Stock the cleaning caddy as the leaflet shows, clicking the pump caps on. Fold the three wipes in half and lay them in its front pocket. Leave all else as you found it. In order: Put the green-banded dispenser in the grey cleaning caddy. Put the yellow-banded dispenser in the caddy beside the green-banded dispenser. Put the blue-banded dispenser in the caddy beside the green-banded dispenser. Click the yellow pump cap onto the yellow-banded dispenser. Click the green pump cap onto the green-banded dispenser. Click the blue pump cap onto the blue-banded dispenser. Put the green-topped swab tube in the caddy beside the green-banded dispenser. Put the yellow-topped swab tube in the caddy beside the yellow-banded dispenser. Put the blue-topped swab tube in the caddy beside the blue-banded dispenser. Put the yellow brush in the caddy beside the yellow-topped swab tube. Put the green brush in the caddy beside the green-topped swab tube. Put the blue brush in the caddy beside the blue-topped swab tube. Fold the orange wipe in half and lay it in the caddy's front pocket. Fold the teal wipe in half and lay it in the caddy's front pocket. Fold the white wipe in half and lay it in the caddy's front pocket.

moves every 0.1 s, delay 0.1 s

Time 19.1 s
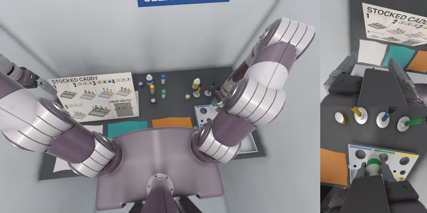C566 R584686337499600500591501542041e572562318 L373632322500600500599500510094e419538284 E494566

R523510497
R514510498500499499500
R507506498
hold
R500500499
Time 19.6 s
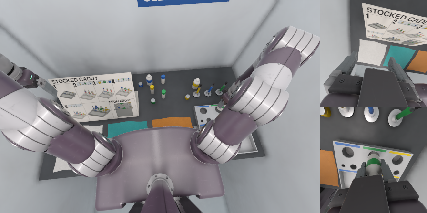C566 R593691336499600500590501543041e579567318 L373632322500600500599500510094e419538284 E494566

hold
hold
R500501499
R500503498
R500505497
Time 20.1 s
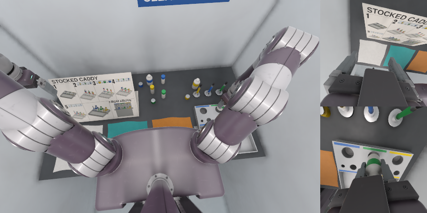C566 R593692336500600500590500543041e580568318 L373632322500600500599500510094e419538284 E494566

R501506497500500499500
R501505498
R500504499
hold
hold
